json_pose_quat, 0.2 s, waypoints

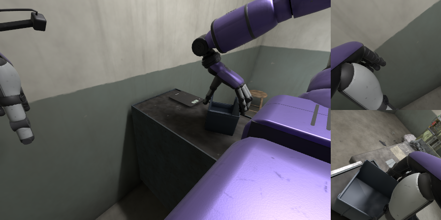R 405 -788 116, 0 0 -100, -91 -42 0, 168, tips 27 -15 217, 37 179 219, 7 179 219, -22 180 212, -49 178 182. L 663 -3 255, 0 0 -100, -100 0 0, 168, tips 26 19 216, 37 -182 218, 7 -183 219, -22 -184 213, -49 -181 180. Camera 126 -63 497, 61 -60 -51, -69 -72 1
{"right": {"position": [0.405, -0.788, 0.116], "rotation": [0.001, 0.842, -0.539, 0.000], "gripper": 0.168, "thumb": [0.027, -0.015, 0.217], "index": [0.037, 0.179, 0.219], "middle": [0.007, 0.179, 0.219], "ring": [-0.022, 0.180, 0.212], "little": [-0.049, 0.178, 0.182]}, "left": {"position": [0.663, -0.003, 0.255], "rotation": [0.000, -0.708, 0.707, 0.001], "gripper": 0.168, "thumb": [0.026, 0.019, 0.216], "index": [0.037, -0.182, 0.218], "middle": [0.007, -0.183, 0.219], "ring": [-0.022, -0.184, 0.213], "little": [-0.049, -0.181, 0.180]}}

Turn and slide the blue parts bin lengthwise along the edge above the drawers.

{"right": {"gripper": 0.152, "thumb": [0.027, -0.006, 0.217], "index": [0.037, 0.176, 0.219], "middle": [0.007, 0.167, 0.219], "ring": [-0.022, 0.168, 0.213], "little": [-0.049, 0.174, 0.184]}}
